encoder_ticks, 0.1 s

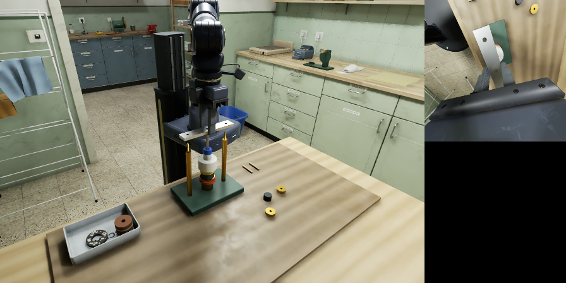R joints 44 31 60 0 89 58, 415 -348 1059, 0 0 -100, 98 -21 0, 28. Torso joints 436. Base. Camera 849 -804 1360, -59 65 -48, 73 68 1
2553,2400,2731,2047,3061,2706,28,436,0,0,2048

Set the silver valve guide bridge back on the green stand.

2553,2399,2738,2046,3054,2705,19,436,0,0,2048
